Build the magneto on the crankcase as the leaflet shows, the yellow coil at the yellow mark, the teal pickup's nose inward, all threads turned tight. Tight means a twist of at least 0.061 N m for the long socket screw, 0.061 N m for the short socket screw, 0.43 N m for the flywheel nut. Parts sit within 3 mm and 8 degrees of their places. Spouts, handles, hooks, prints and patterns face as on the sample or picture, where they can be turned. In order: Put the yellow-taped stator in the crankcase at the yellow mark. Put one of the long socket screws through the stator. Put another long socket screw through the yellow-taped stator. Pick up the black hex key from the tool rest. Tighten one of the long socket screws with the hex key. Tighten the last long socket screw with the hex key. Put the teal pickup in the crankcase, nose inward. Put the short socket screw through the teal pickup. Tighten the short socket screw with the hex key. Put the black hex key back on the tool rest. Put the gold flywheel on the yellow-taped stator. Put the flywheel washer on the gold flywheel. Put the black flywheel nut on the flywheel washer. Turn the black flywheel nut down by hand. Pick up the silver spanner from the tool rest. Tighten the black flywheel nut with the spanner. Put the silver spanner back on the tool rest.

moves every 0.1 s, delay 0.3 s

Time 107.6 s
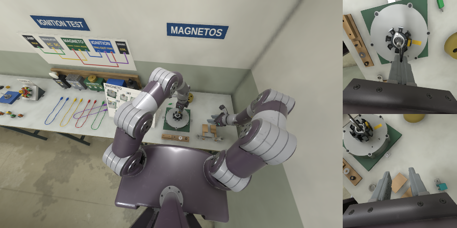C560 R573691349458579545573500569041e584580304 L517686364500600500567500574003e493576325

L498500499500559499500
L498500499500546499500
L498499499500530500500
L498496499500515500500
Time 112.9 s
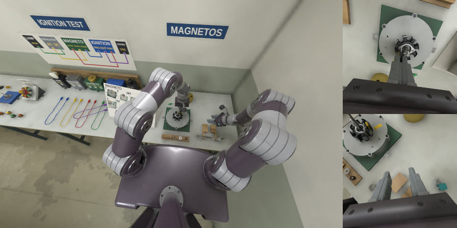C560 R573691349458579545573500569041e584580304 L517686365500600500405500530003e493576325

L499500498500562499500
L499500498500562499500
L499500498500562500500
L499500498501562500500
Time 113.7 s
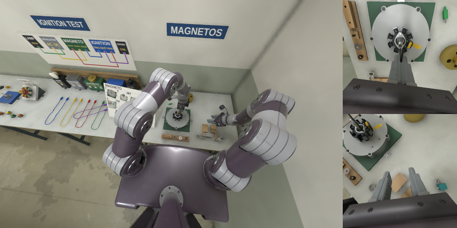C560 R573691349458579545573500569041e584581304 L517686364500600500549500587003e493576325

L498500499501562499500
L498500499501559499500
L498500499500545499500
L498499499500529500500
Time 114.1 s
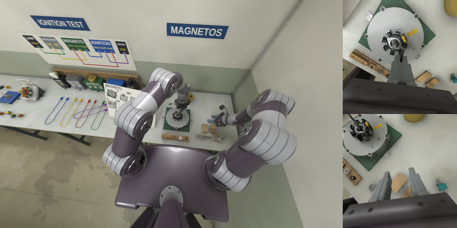C560 R573691349458579545573500569041e584581304 L517686364500600500599500517003e493576325

L498496499500515500500
L499493499500503500500
L499494499500483500500
L499497499500465500500
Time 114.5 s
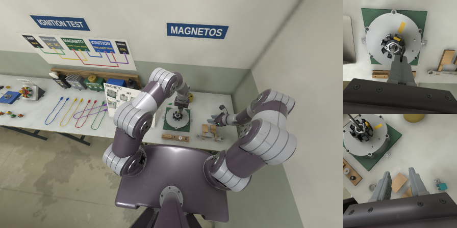C560 R573691349458579545573500569041e584580304 L516686364500600500596500471003e492576325

L500499499500452500500
L500499499500444501500
L500499499500440501500
L500499500500438500500
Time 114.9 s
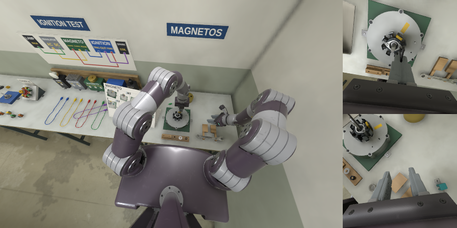C560 R573691349458579545573500569041e584580304 L516684364500600500599500511003e492575324

L500499500500438500500
L500499500499439500500
L500499500499439500500
L499499500500438500500
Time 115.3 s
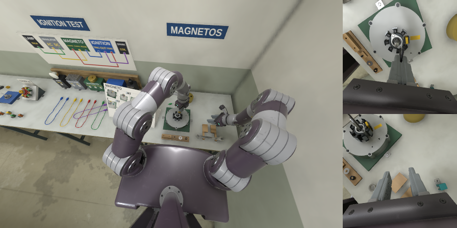C560 R573691349458579545573500569041e584580304 L517684364500600500554500584003e492575324

L499499500500438501500
L499499500500439500500
L499499500500439500500
L498499500500438500500
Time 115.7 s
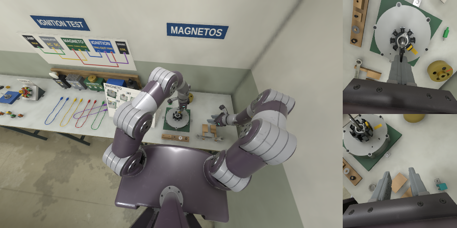C560 R573691349458579545573500569041e584580304 L517684364500600500469500595003e492575324

L498499500499438500500
L498499500499438500500
L498500499500439500500
L498500499500439500500
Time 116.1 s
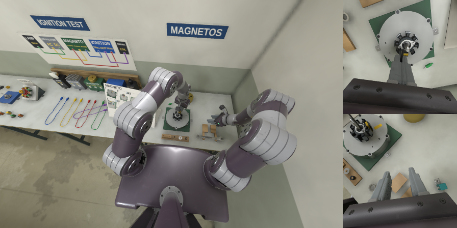C560 R573691349458579545573500569041e584580304 L517684365500600500411500546003e492575325

L498499499500438500500
L498498499500438500500
L498499498500438500500
L498499498500438500500
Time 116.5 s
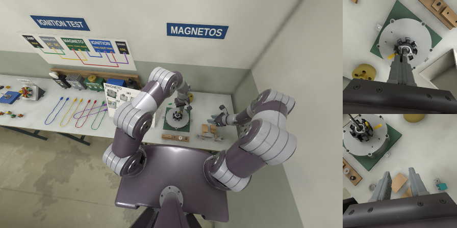C560 R573691349458579545573500569041e584580304 L516684365500600500413500451003e492575325

L498499498500439500500
L498499498500442500500
L499500499500457500500
L499501499500474500500
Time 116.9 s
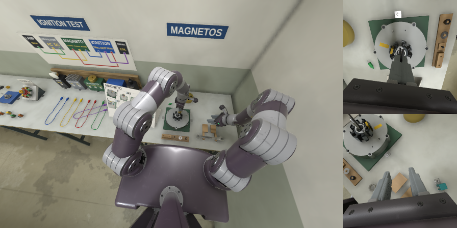C560 R573691349458579545573500569041e584580304 L516684365500600500484500401003e492575325

L499501499500489500500
L499502499
L499502499500499500500
L499502499
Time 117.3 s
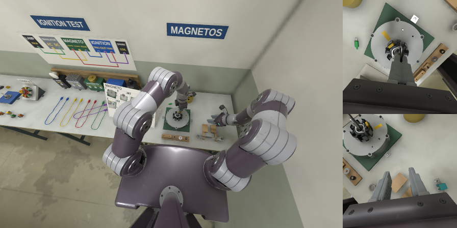C560 R573691349458579545573500569041e584580304 L516685364500600500527500404003e492575325

hold
L499500499
hold
hold
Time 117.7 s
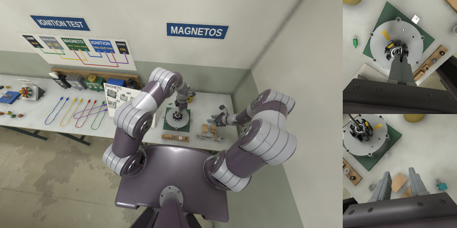C560 R573691349458579545573500569041e584580304 L516686364500600500528500404003e492576325

L499499500500515500500
L499499500500531500500
L499499500500546500500
L499500500500556499500
L500500500500561499500
L500500500501561499500
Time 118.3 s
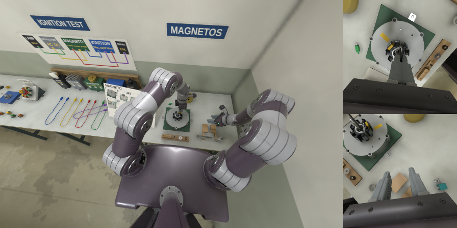C560 R573691349458579545573500569041e584580304 L516686365499600500499500400003e492576325

L500499500501561500500
L500499499500562500500
L500500499500562500500
L500500499500562499500
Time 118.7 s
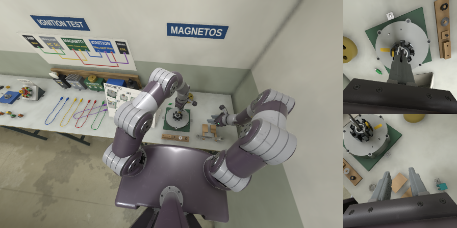C560 R573691349458579545573500569041e584581304 L516686365500600500423500436003e493576325

L500500499500561499500
L500500498500561500500
L500500498501562500500
L500500498501562499500
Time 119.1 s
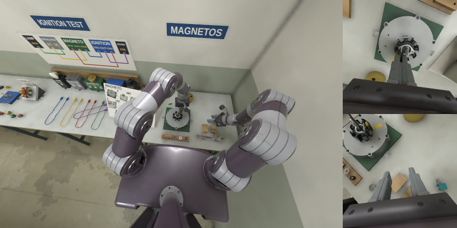C560 R573691349458579545573500569041e584580304 L517686365500600500402500520003e493577325

L499500498500562499500
L499500498500561500500
L499500498500561500500
L499500498501562500500
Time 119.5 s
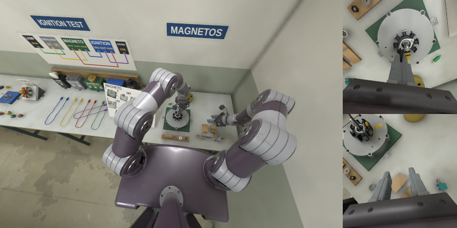C560 R573691349458579545573500569041e584581304 L517686365500600500444500583003e493577325

L498500498500562499500
L498500498500562499500
L498500499500562499500
L498500499501562500500
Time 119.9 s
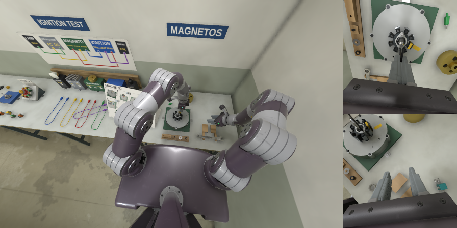C560 R573691349458579545573500569041e584581304 L517686364500600500539500592003e493576325

L498500499501561500500
L498500499501559499500
L498500500500546499500
L498499500500530500500
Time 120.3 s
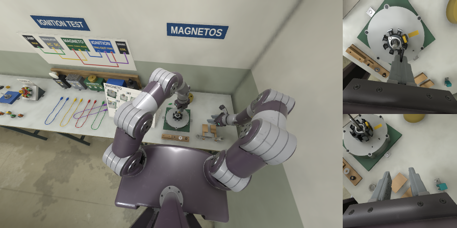C560 R573691349458579545573500569041e584580304 L517686364500600500596500527003e493576325

L498496499500514500500
L499494499501502500500
L499494499500483500500
L500497499500466500500
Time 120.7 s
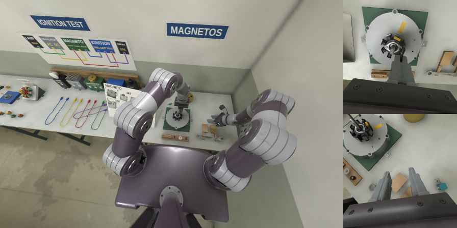C560 R573691349458579545573500569041e584580304 L516686364500600499596500473003e493576325

L500498499500451500500
L500499499500443500500
L500499499500440500500
L500499499499439501500
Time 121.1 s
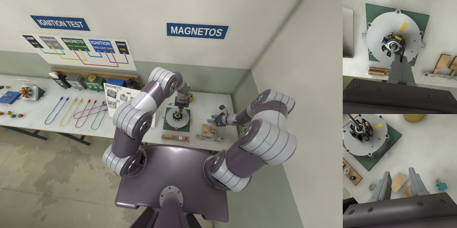C560 R573691349458579545573500569041e584580304 L517684364500600500600500501003e492575324

L500499500499439501500
L500499500500439500500
L500499500500438500500
L499499500500438500500
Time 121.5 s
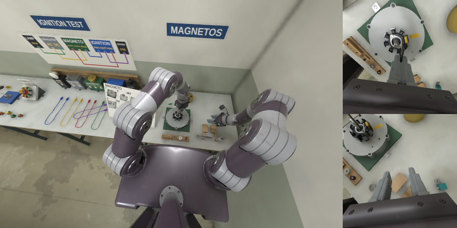C560 R573691349458579545573500569041e584580304 L517684364500600500572500570003e492575324

L499499500500439500500
L499499500500439500500
L499499500499438500500
L498499500499438500500
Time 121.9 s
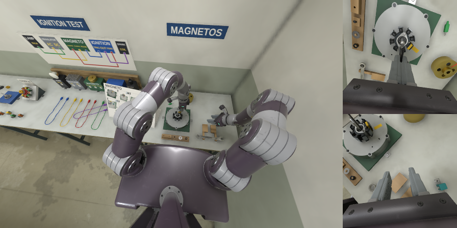C560 R573691349458579545573500569041e584580304 L517684364500600500480500598003e492575324

L498500500500438500500
L498500500500439500500
L498499500500439500500
L498499500499438500500
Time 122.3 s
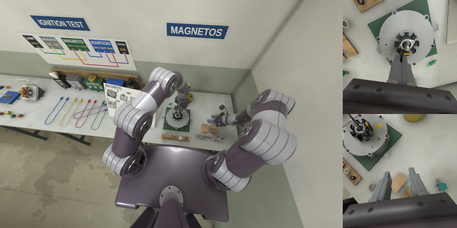C560 R573691349458579545573500569041e584580304 L517684365500600500411500546003e492575325

L498499499499438500500
L498499498500438500500
L497499498500438501500
L498499498500438501500
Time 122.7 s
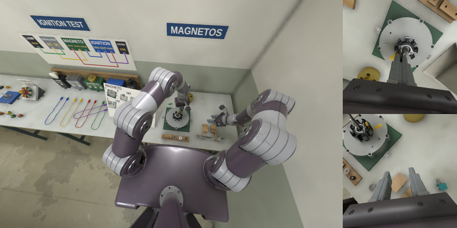C560 R573691349458579545573500569041e584580304 L517684365500600500404500471003e492576325

L498499499500439500500
L499499498500442500500
L499500498500457500500
L499501498500475500500
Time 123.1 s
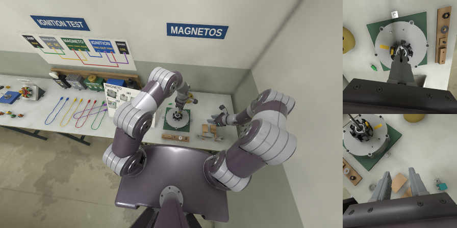C560 R573691349458579545573500569041e584580304 L516684365499600500473500404003e492575325

L499501499500489500500
L499502499500496500500
L499502499
L499502499
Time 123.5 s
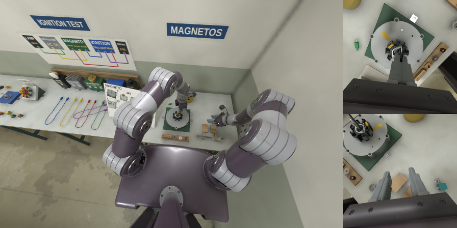C560 R573691349458579545573500569041e584580304 L516685364500600500526500403003e492576325

hold
hold
hold
L499500500500513500500
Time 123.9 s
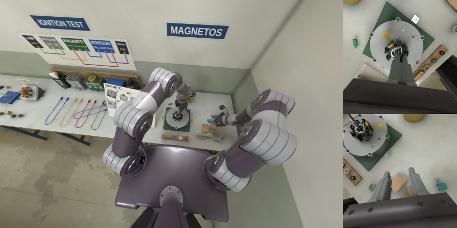C560 R573691349458579545573500569041e584580304 L516686364500600500528500404003e493576325

L499500500500529499500
L499500500501543499500
L499500500501552499500
L500500500500556500500
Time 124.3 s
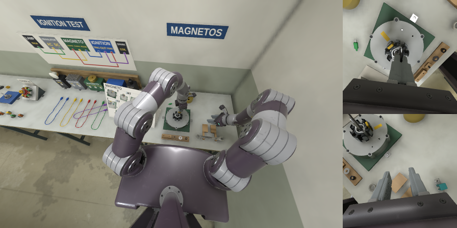C560 R573691349458579545573500569041e584580304 L516686365500600500509500400003e492576325

L500500500500557500500
L500500500500557499500
L500500500500557499500
L500500499501557499500
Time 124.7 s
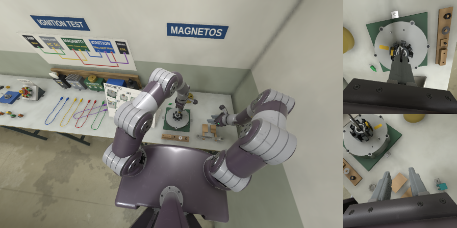C560 R573691349458579545573500569041e584581304 L516686365499600500436500423003e493577325

L500500499501558499500
L500500499501558500500
L500500499500557500500
L500500499500557500500
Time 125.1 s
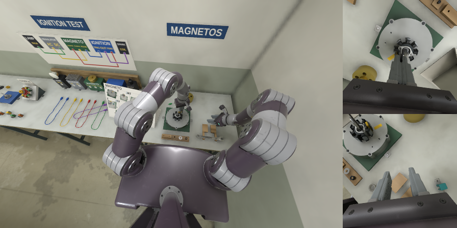C560 R573691349458579545573500569041e584581304 L517686365500600500400500495003e493577325

L500500499500557499500
L499500498501557499500
L499500498501557499500
L499500498501558500500
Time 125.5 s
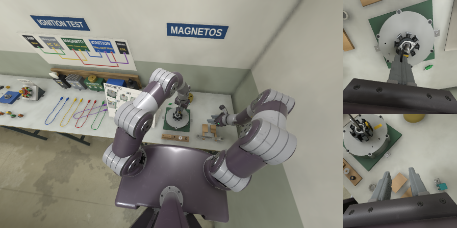C560 R573691349458579545573500569041e584581304 L517686365500600500422500562003e493577325

L499500499500555500500
L499500499500543500500
L499500499500528500500
L499500498500514500500
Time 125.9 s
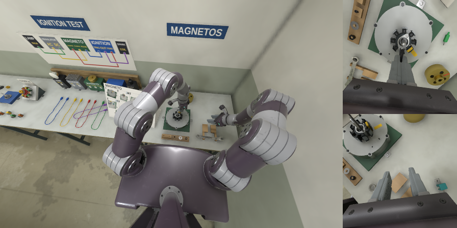C560 R573691349458579545573500569041e584581304 L517686364500600500502500600003e493577325

hold
hold
L499500499500506499500
L499500499500511499500
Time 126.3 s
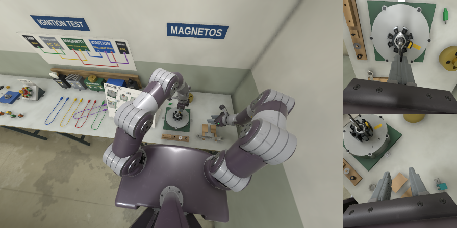C560 R573691349458579545573500569041e584580304 L517686364500600500527500596003e493577325

L499500499500509500500
hold
hold
R501495500501495498500 L499500499500494500500
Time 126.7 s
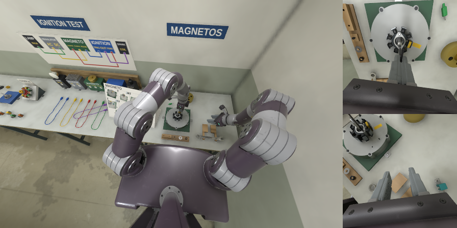C560 R573691349458579545573500569041e584580304 L517686364500600500536500593003e493577325

R505492502503489495500 L499500499500488500500
R512490506505481491500 L499498499500490500500
R518490509505474487500 L499496500500495499500
R523495511505469483500 L499488500501497499500
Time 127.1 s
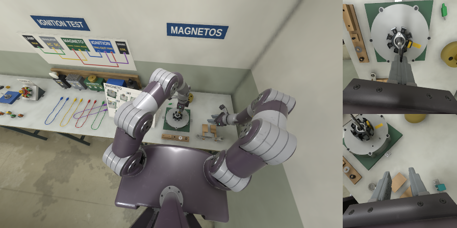C560 R574690350457579543567497574041e584579304 L517686364500600500529500596003e493577325

R526501512505468481500 L498479499502495498500
R527505513504467481500 L495465498504490496500
R528508512503466481500 L490453497507484495500
R527511512501465483500 L484445495508479493500
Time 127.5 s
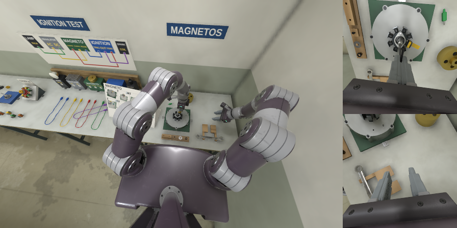C560 R583688354460586531529480593041e586579307 L517682364501600502522498597003e491573323

R526513511500465484500 L478442493508477492500
R525516510498465485500 L471444492508475491500
R523518510496465486500 L466446491508473490500
R519520508493466487500 L461450490509472490500
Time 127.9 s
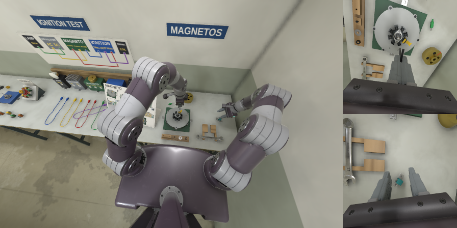C560 R595693360470594515475477594041e588585314 L511661363509598515495486599003e482555311

R515521505492469488500 L458454490509471489500
R509517502494476490500 L455458495509469488500
R504512500496484493500 L452461503510468487500
R501506499498492496500 L449467513511466487500
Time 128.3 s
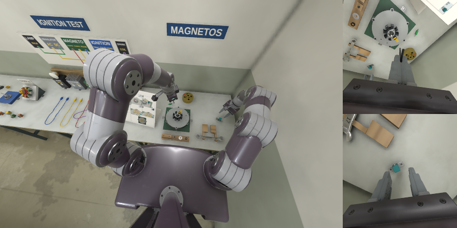C560 R604701363485599496431493572041e587597322 L497640359515593533455477586003e467540292

L446473520510465487500
L441483516508464488500
L438493505505465489500
L441505488502468490500
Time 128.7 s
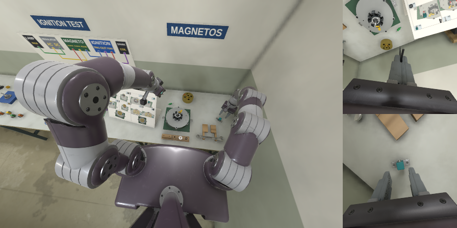C560 R605704364493599490420500560041e586601324 L477626363513584553417480552003e458536279

L448516473498471492500
L463525462494476493500
L477528458492482494500
L488524464493489496500
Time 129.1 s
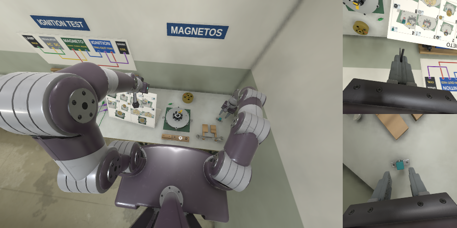C560 R605704364493599490421500561041e586601324 L455627360499581559401492509003e456536273

L494516474495494497500
L497508486497497498500
hold
L499500498
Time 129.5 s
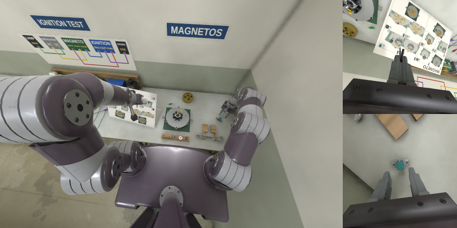C560 R605704364493599490421500561041e585601324 L450637346495586551400499492003e456535271

hold
hold
R498504498 L499499499
R498511498
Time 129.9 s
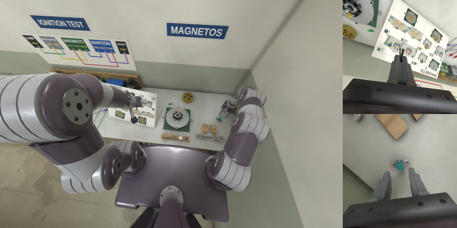C560 R605704364493599490421500561041e585601324 L450638345495587550400500491003e456534271

R497520497500499500500
R497525497
R497527496
R497523497
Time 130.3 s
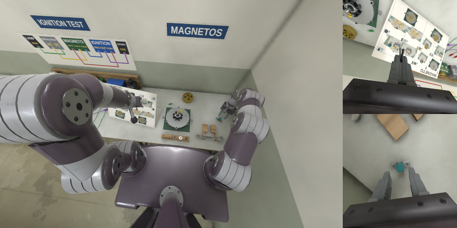C560 R605709364493599490420500560041e586605324 L450638345495587550400500491003e456534272

R498516497
R499508498
R499503499
hold
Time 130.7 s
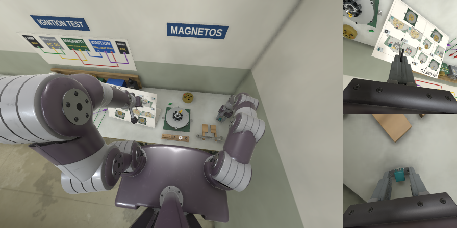C560 R604719362492599490420500560041e585613325 L449638345496587550400500491003e456534271

hold
R500498499500500500460
hold
R500499499
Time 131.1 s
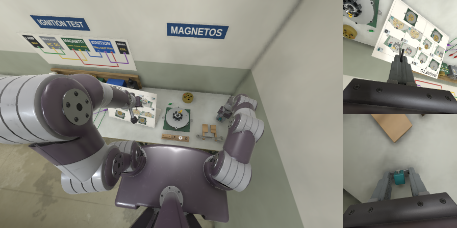C560 R604720362493599490420500560041e585614325 L449638345496587550400500491003e456535271

hold
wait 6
R500496500
R499491500
R495483499500503500500
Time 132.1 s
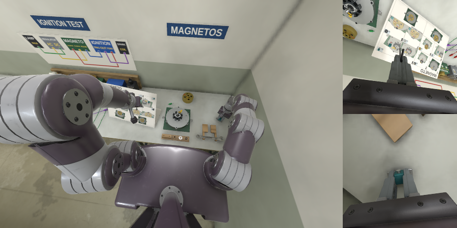C560 R604720362493599490420500560019e585614325 L449638345496587550400500491003e456535271

R489476499500507500500
R479471499500512500500
R468471499500516500500
R456474500500519500500
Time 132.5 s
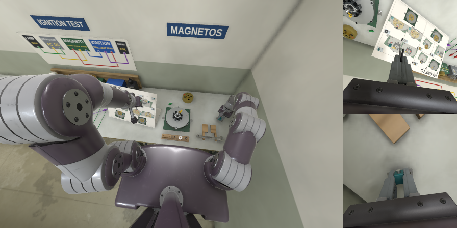C560 R602714362492599491423500564019e584607325 L449638345495587550400500491003e456535271

R448479500499521500500
R445484500499521500500
R446488500500521501500
R446490499500521501500
